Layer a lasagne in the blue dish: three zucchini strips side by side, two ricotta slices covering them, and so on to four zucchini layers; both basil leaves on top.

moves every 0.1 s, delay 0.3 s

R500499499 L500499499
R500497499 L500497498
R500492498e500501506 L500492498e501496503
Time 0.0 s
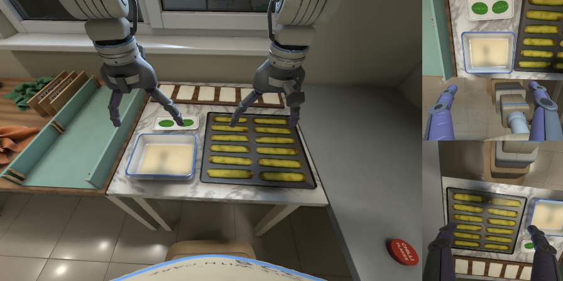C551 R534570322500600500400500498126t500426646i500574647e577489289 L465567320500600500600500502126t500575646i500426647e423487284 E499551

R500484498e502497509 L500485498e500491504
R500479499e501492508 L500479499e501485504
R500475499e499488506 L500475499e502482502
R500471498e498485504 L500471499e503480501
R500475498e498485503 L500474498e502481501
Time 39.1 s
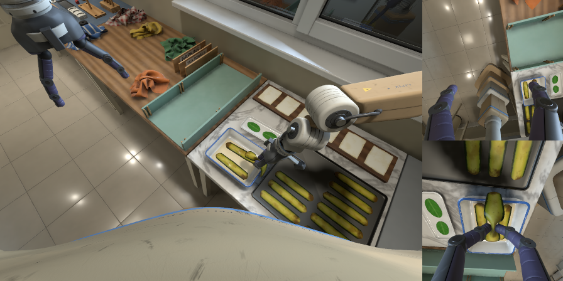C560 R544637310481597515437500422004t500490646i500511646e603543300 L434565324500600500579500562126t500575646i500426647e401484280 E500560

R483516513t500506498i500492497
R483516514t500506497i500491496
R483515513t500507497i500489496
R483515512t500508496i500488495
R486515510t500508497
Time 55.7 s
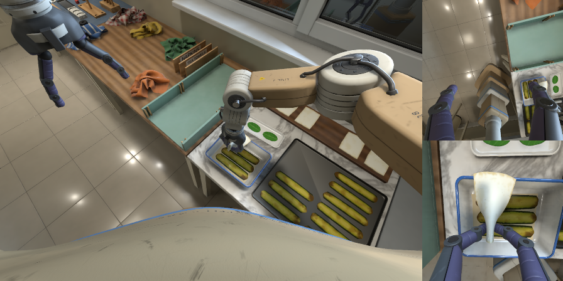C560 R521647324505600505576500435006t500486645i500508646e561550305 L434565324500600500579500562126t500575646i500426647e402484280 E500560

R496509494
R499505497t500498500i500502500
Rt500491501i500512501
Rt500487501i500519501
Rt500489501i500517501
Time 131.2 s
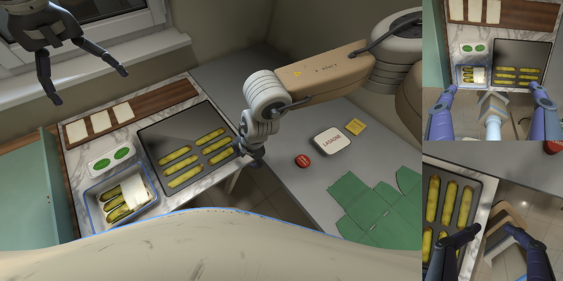C560 R531631308505600505573500431041t500471646i500528647e573535308 L434564324500600500579501562126t500575646i500426647e402484280 E500560

B500500480
B500500487
hold
hold
hold
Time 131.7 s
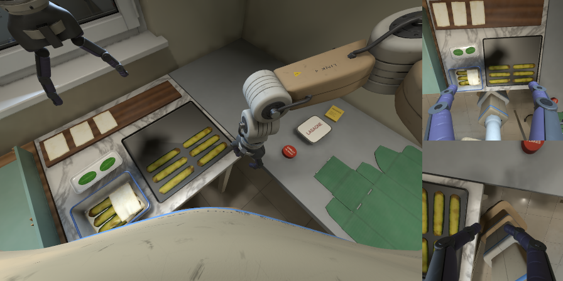C560 R531631308505600505573500431041t500471646i500528647e573536308 L434564324500600500579501562126t500575646i500426647e402484280 E500560

R507488502 L490507499t500489500i500511500
R514476505e515474500 L478517499501500501500t500488500i500512500
R516471506499500501500e518467498 L468524499502500501500t500489500i500511500
R516471506 L462528499502500501500t500492499i500510499
R517471506 L459531500502500502500t500494500i500511500
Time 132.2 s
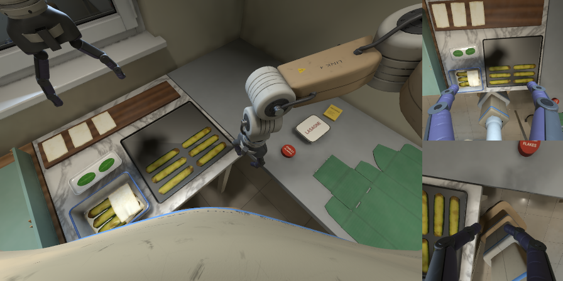C560 R534627309504600505573500431041t500471646i500528647e576530308 L429567324499600500579501562114t500566647i500435647e398486279 E500560

R517472506 L458533500502500502500t500495500i500504500
R517471506499500501500e518473491 L457532500502499502500t500494500i500504500e475528496
R517470506e517471489 L456532499502499502500t500501500i500506500e475531495
R517470506e517476489 L457532499503500502500t500492501i500522499e476532494
R517471506499500500500e517481489 L458531500503500502500t500498500i500501500e479529494
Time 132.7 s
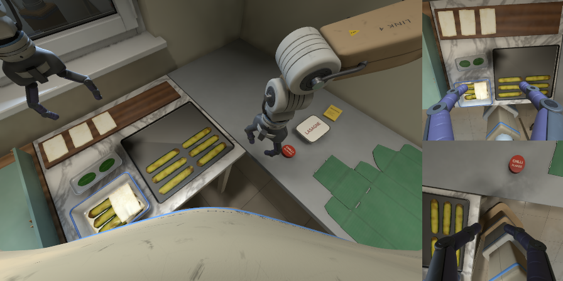C560 R543612313503600504573500431041t500471646i500528647e587517305 L407585325497600503578500562093t500555646i500446647e384498277 E500560

R517472506 L458532500502500502500t500491500i500508500e482530494
R517472507499500501500 L458532500502500502500t500501499i500490500e484531493
R517471507e512479485 L457532500503500502500e485532493
R518471506499500500500e509476484 L457532500503500502500e489530493
R517471505499500500500 L458531500503500502500e491528494
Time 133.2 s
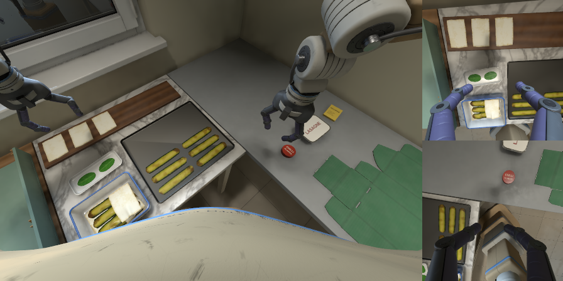C560 R551596317502600503573501431041t500471646i500528647e597505298 L384603325495600506578500562076t500549646i500456647e373514273 E500560

R517472506 L458531500503499502500e495528498
R518471507499500500500 L457532500503499502500
R518471507e503481485 L458533501503500502500
R517472506499500501500e500481485 L461533502503500502500
R517471506 L463536501503500502500
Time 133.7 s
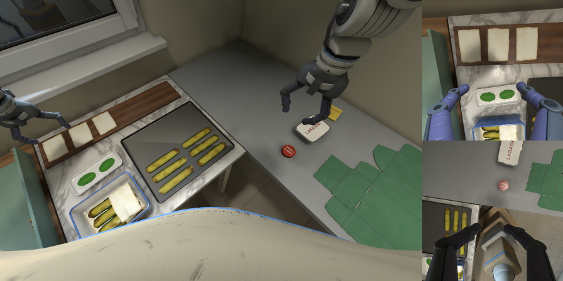C560 R560581321501600501573500431041t500471646i500528647e603495290 L360622325492599509578500563086t500552646i500449647e368529270 E500560

R517472505 L472537501503500502500
R515474505499500500500e494484489 L483536502
R510484503e492487493 L493530501502500501500
Re494494498 L499523501
L502511501
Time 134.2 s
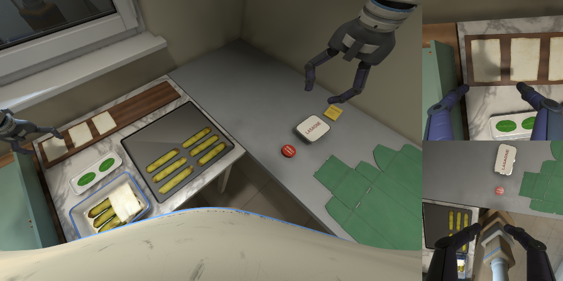C560 R568567324500600500573500431041t500471646i500528647e604486282 L342642326490599512578500563086t500552646i500449647e373542276 E500560

hold
hold
hold
hold
L502498499
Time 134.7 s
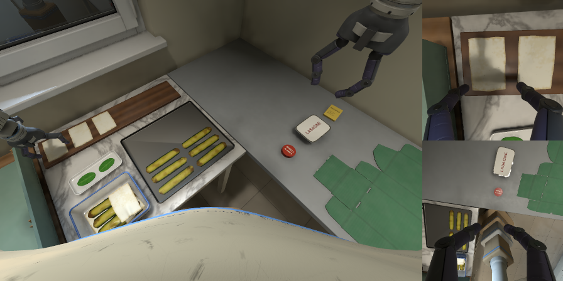C560 R569565325500600500573500431041t500471646i500528647e603485281 L341648326489599513578500563086t500552646i500449647e375547278 E500560

L503498499
R502499498 L504497499
L504496500
L503497499
hold
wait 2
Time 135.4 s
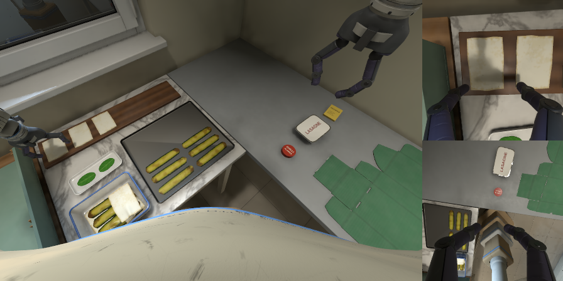C560 R569565325500600500573500431041t500471646i500528647e603485281 L342648327489599513578500563086t500552646i500449647e375546278 E500560

L499501497
L496505496
L495508495
L496508496
L497508496501500501500
L499507497
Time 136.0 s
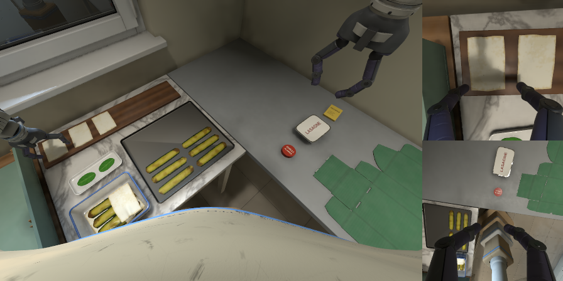C560 R569565325500600500573500431041t500471646i500528647e603485281 L341650326489599513578500563086t500552646i500449647e376549278 E500560

L500505498
L501503498
hold
hold
R501500499
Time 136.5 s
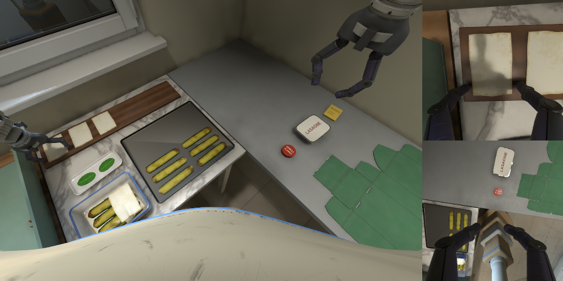C560 R569565325500600500573500431041t500471646i500528647e603485281 L339655325489598514578500563086t500552646i500449647e377553279 E500560

hold
hold
L501499499i500499500
Lt500492500i500511500
Lt500493500
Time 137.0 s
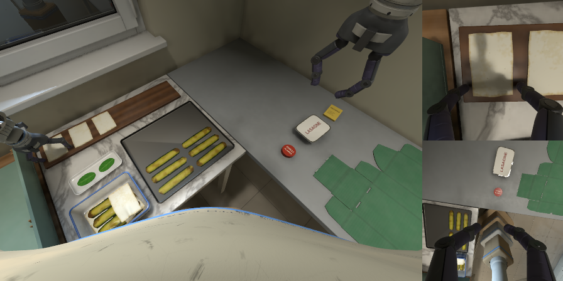C560 R569565325500600500573500431041t500471646i500528647e603485281 L339655325489598514578500563086t500552646i500449647e377553279 E500560

Lt500496500i500505500
Lt500499500i500505500
Li500505500
Lt500503500i500502500
Lt500498500i500508500
Lt500493500i500513500
Lt500490500i500516499
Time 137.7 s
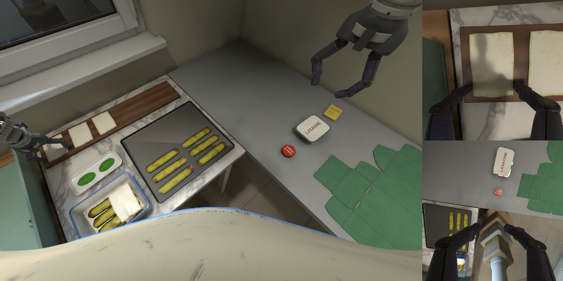C560 R569565325500600500573500431041t500471646i500528647e603485281 L339655325488598514578501563075t500547646i500455646e378554279 E500560

Lt500490500i500516499
Lt500490499i500515498
Lt500489499i500512498
L501498498t500489498i500511498
L501497498t500490499i500509499
Lt500492499i500508499
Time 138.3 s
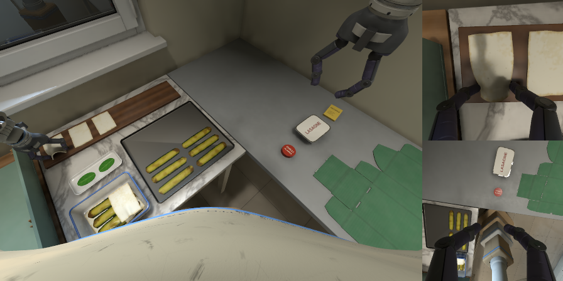C560 R569565325500600500573500431041t500471646i500528647e603485281 L339655325489598514578500563045t500536646i500474645e378554279 E500560

L502496499
Lt500498501i500501501
hold
hold
Lt500498500i500501501
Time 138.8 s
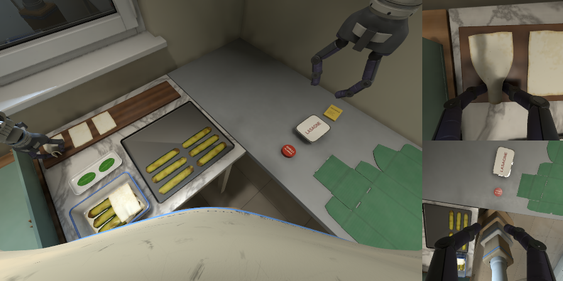C560 R570565325500600500573500431041t500471646i500528647e603485281 L339655325489598514578500563022t500523644i500485643e377553279 E500560

Li500502500
Lt500497500
Li500503500
Lt500498500
Lt500498500i500503500
L501497498t500497499i500503499
L501497497
Li500503500
Li500502500
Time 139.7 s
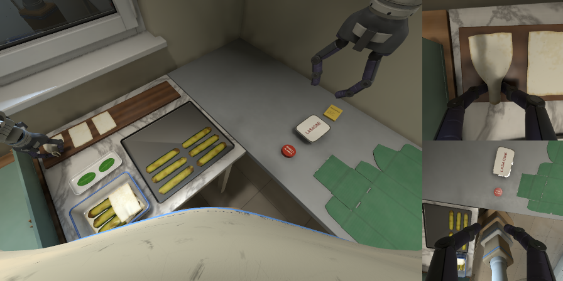C560 R570565325500600500573500431041t500471646i500528647e603485281 L339655325489598514578500563016t500519645i500487645e377553278 E500560

Lt500499500
Lt500498500i500502499
hold
hold
Lt500499500
hold
hold
Lt500499500i500502500
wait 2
Lt500499500
Lt500498500i500502500
hold
L501496499
L501490499t500498500i500502500
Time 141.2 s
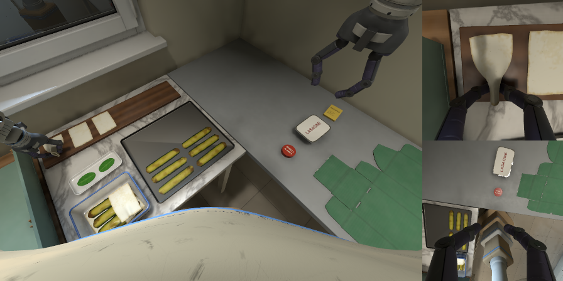C560 R570565325500600500573500431041t500471646i500528647e603485281 L339655325489598514578500563007t500515645i500491645e377553278 E500560

L502482498i500503499
L502470498
L502460498t500497499
L504452496499500499500i500504499
L509448493497499498500t500496499i500505499
L520454484497499498500i500507498
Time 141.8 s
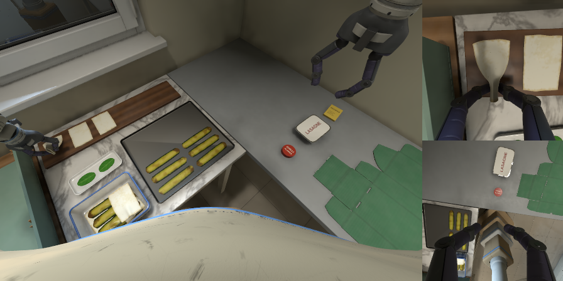C560 R570565325500600500573500431041t500471646i500528647e603485281 L339646325489598514578500563006t500514645i500492645e372543274 E500560

L532467475497499498500t500494498i500508497
L539483469497499497500t500493498i500510496
L544496465497499497500t500492497i500511495
L545503464497499497500
L545505465496499497500
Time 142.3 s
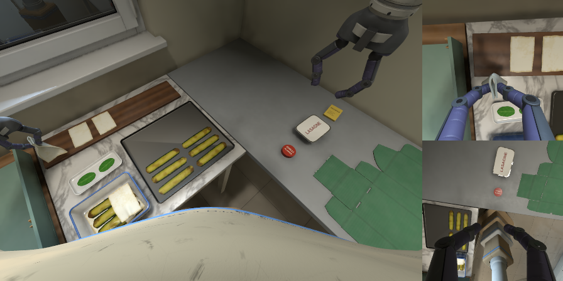C560 R570565325500600500573500431041t500471646i500528647e603485281 L349625317491599511577500564004t500513645i500492646e364531259 E500560

L547506464496499497500
L545506465497498497500
L542505466497498497500
L538505469497499498500
L532504475498500498500
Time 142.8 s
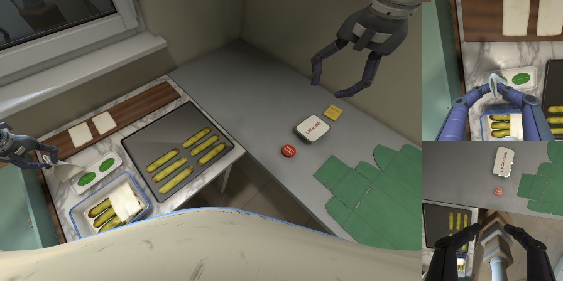C560 R570565325500600500573500431041t500471646i500528647e603485282 L373627299495600506576500565004t500513645i500492646e361534249 E500560

L524502481t500494498i500510496
L513500489i500508497
Lt500497499i500504498
L501499499499499499500
Li500505498
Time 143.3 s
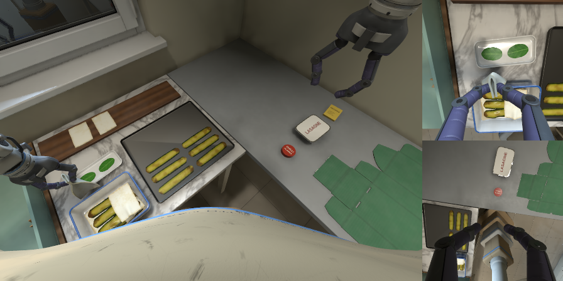C560 R569565325500600500573500431041t500471646i500528647e603485282 L389629286497600503575500566004t500513646i500492646e360535248 E500560

L501498499
hold
hold
hold
hold
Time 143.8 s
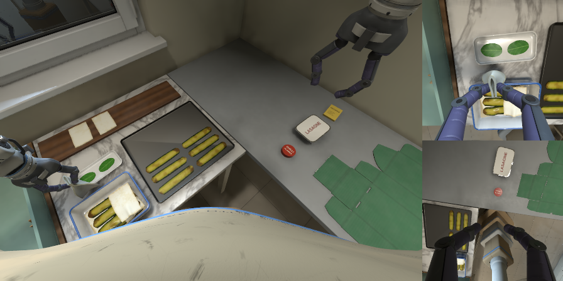C560 R569565325500600500573500431041t500471646i500528647e603485282 L389630286498600502575500567005t500513646i500492646e360535248 E500560

hold
hold
L507502493
L513505486
L517507480
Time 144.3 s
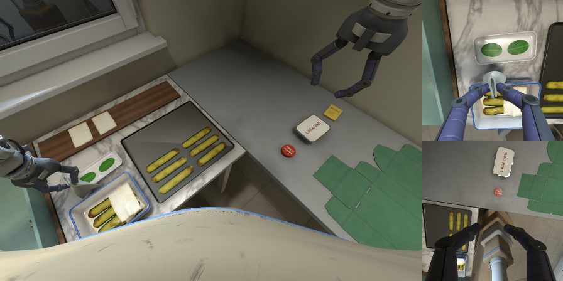C560 R569565325500600500573500431041t500471646i500528647e603485282 L389630286498600502575500567005t500513646i500492646e360535248 E500560

L518508478499501499500
L519509478
L519509478498500499500
L519509479498500498500
L519510478e503510506
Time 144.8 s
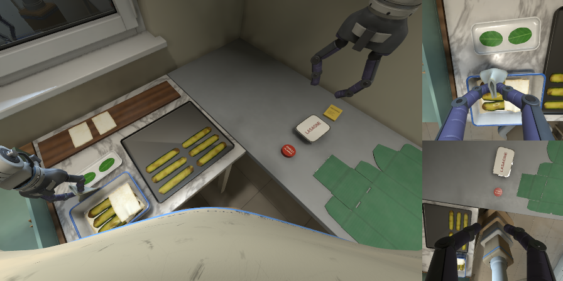C560 R569565325500600500573500431041t500471646i500528647e603485282 L396634278499600501575500566005t500513646i500492646e361536250 E500560

L519511478499500499500
L520512478499500498500
L519512479499500498500
L517512480499500499500
L515512483e506516510
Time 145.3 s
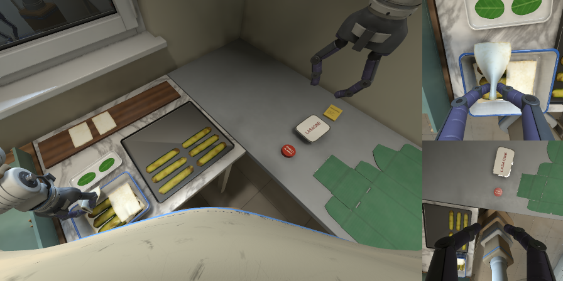C560 R569566325500600500573500431041t500471646i500528647e603485282 L406640266501600499575500566005t500513646i500492646e362541254 E500560

L513512486e507517507
L509511490
L505509494i500505498
R501499498 Lt500501500i500499500
L501500498t500509500i500488500
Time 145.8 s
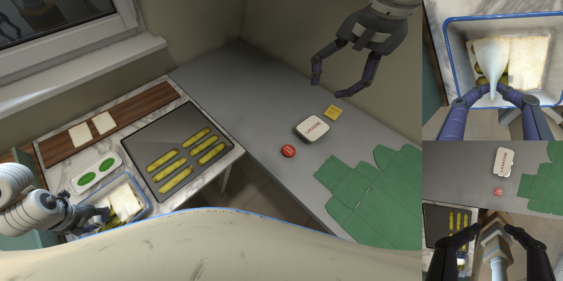C560 R569565325500600500573500431041t500471646i500528647e602485282 L414647258502600497575500566005t500513646i500492646e365549259 E500560

Lt500514500i500481500
Lt500513500i500483500
hold
hold
hold
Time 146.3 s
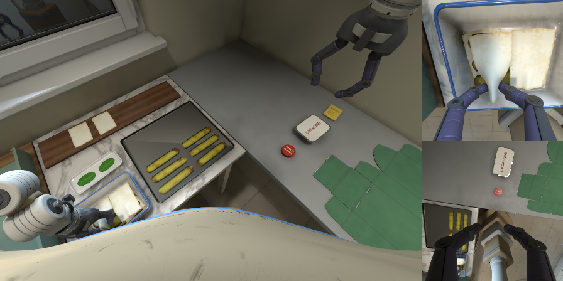C560 R569565325500600500573500431041t500471646i500528647e603485282 L415649257502600497575500566028t500524646i500479646e365550259 E500560

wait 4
L500500500
hold
L500500499
hold
hold
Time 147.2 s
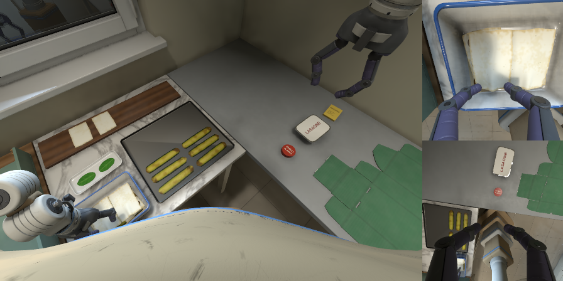C560 R569565325500600500573500431041t500471646i500528647e603485282 L415650257502600497575500566040t500529646i500472646e365550259 E500560

L506489505496500497500
L512479512493500495500
L513478517491498494500
L514481519490494495500
L514485520494488498500t500496499i500505499
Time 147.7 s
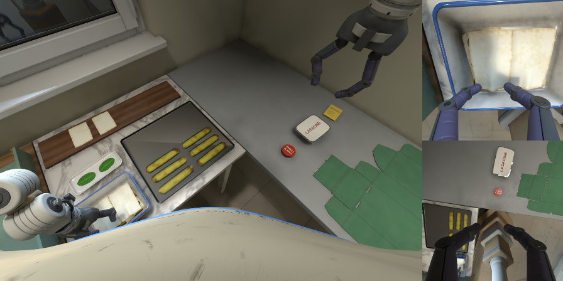C560 R569565325500600500573500431041t500471646i500528647e603485282 L416647259505600494575500566040t500529646i500472646e366548262 E500560

L514489521498483502500t500500501i500500501
L514493521500481503500t500497500i500504500
L514496522501481503500t500500501i500499501
L513498522501481504500
L512500522501481504500t500501500e515499522
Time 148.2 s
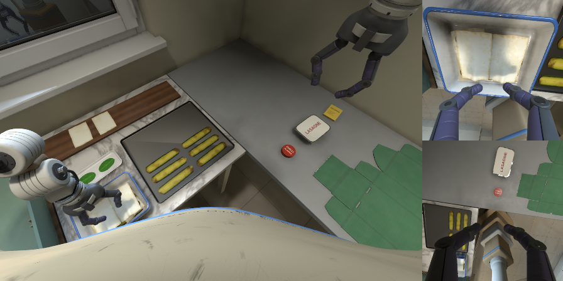C560 R569565325500600500573500431041t500471646i500528647e603485281 L423639269511598486561505579037t500527646i500474646e370545271 E500560

L512501523501481503500e515499520
L512502523501480502500e514500517
L512502523501481502500
L512501523501481502500
L512501522501481502500
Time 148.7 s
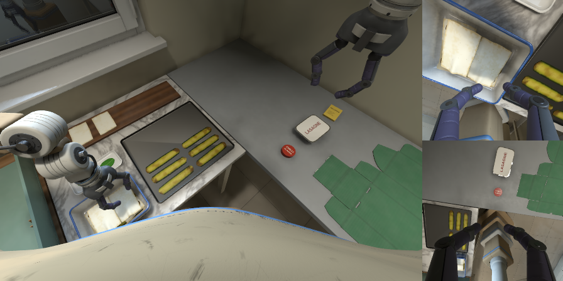C560 R569566325500600500573500431041t500471646i500528647e603485281 L430640282510599491529506596037t500527646i500474647e377545282 E500560

L512501522502480502500
L512502522502481502500
L512502523502481502500
L512501523501481501500
L512501522501481501500
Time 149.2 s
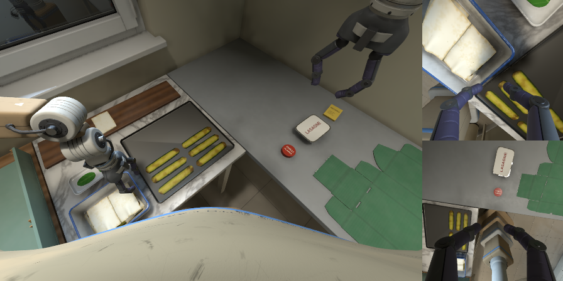C560 R569565325500600500573500431041t500471646i500528647e603485281 L436641294508600496493505600037t500527646i500474647e385546289 E500560

L511503522502480501500
L511505522502481501500
L511508521502481501500
L510511519502482501500
L507515513502486500500
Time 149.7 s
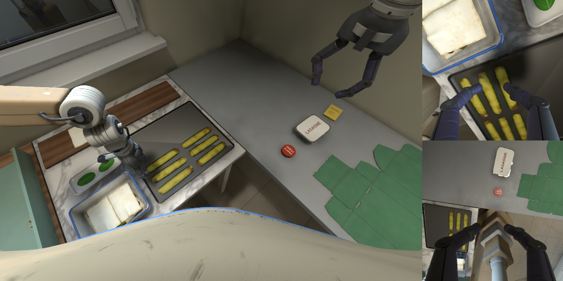C560 R569565325500600500573500431041t500471646i500528647e602485281 L442643307507600500458503591037t500527646i500474647e393549295 E500560

L503515506502492500500
L501509501501496500500
L500503499
hold
hold
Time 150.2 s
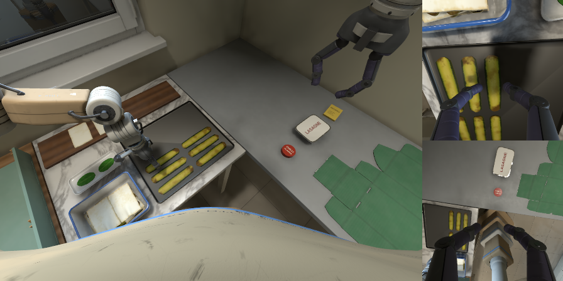C560 R569565325500600500573500431041t500471646i500528647e602485281 L446650315505600504437500577037t500527646i500474647e398554296 E500560

Re500497504 L500504499
L500510500501500500500
L499513499
L499512499
L500508499
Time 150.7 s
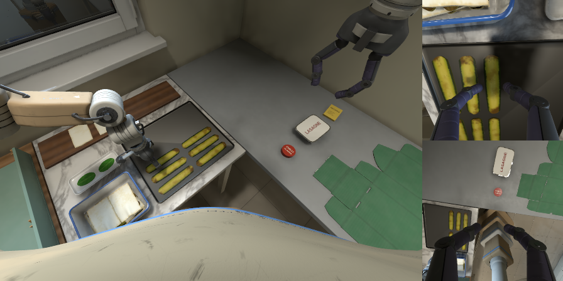C560 R569567325500600500573500431041t500471646i500528647e603485282 L446654315505600504436500577037t500527646i500474647e399556296 E500560

L500505499
L500502499
hold
hold
L500500499
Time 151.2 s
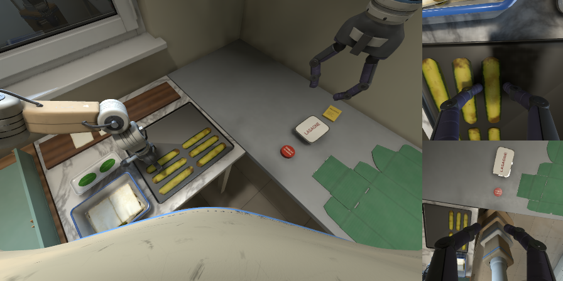C560 R569567325500600500573500431041t500471646i500528647e603486282 L445659315505600504436500577037t500527646i500474647e400559295 E500560

Lt500495500i500505500
hold
Lt500495500
Lt500495500i500505500
Lt500495500i500505500
Li500505500
Lt500498499i500503499
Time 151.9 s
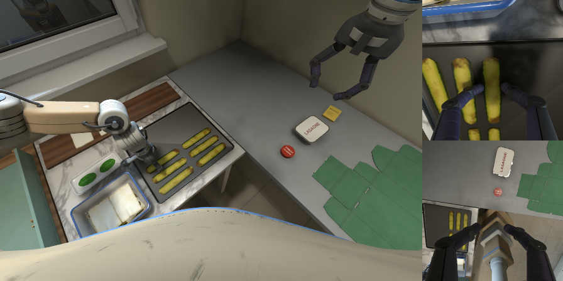C560 R569567325500600500573500431041t500471646i500528647e603486282 L445659315505600505436500577029t500523646i500477647e400559295 E500560

Lt500494498i500508498
Lt500491497i500512496
Lt500491497i500512496
Lt500494498i500509497
L500499499t500495499i500506498
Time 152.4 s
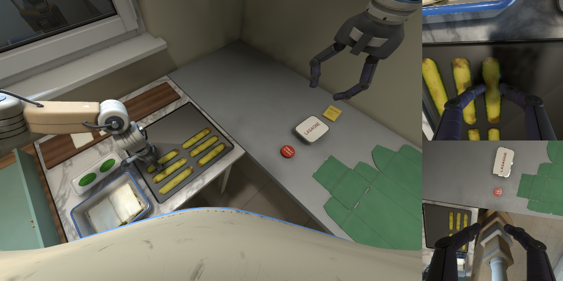C560 R569567325500600500573500431041t500471646i500528647e603486282 L445660315505600505436500577016t500516645i500484645e400559295 E500560

hold
L500498499i500506498
Lt500495499i500507498
hold
Lt500495498
Lt500494498i500509497
hold
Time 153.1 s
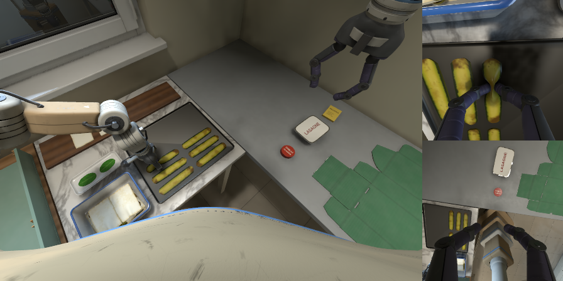C560 R569567325500600500573500431041t500471646i500528647e603486282 L445660315505600505436500577004t500510645i500489645e400559295 E500560

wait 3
Lt500493498
hold
Li500510496
Lt500493497
L500498499
L499492498
L498485497
L495476494
L492468492
L487462488
L483459483499498501500
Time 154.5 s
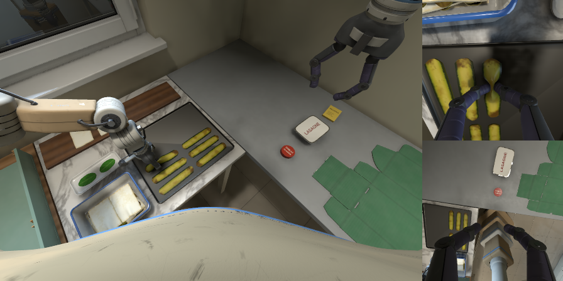C560 R569567325500600500573500431041t500471646i500528647e603486282 L445654314505600505436499577004t500510645i500489645e397556295 E500560

L477465475498497503500
L472475469497496503500e479477489
L471484466497496503500e479480487
L474492468498497503500e480489485
L478497473498498502500
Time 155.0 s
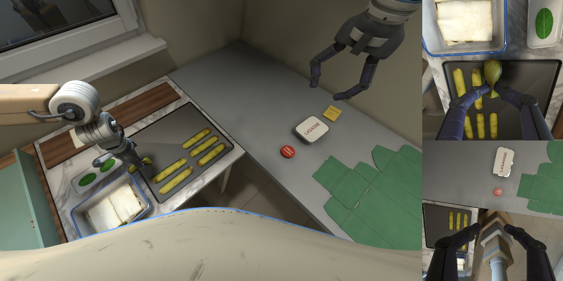C560 R569567325500600500573500431041t500471646i500528647e603486282 L434636304502600504434499575004t500510645i500489645e385544290 E500560

L485499480
L492499489499499501500
hold
hold
L501499499
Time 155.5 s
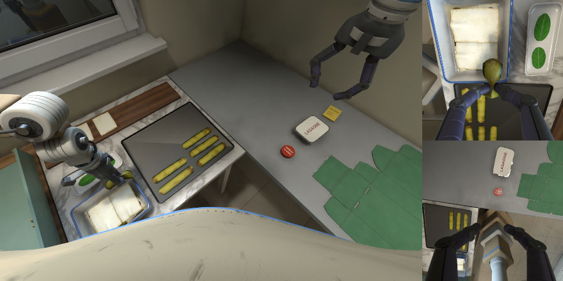C560 R569567325500600500573500431041t500471646i500528647e603486282 L424634292500600502431499572004t500510645i500489645e378542283 E500560

hold
hold
hold
hold
hold
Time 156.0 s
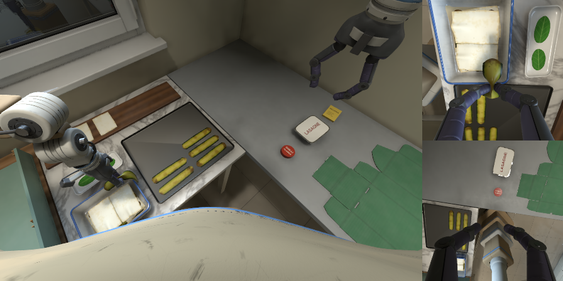C560 R569567325500600500573500431041t500471646i500528647e603486282 L424634292499600501431499572004t500510645i500489645e378542283 E500560

L494504493
L488510487
L484514483
L481516481501500501500
L480515480
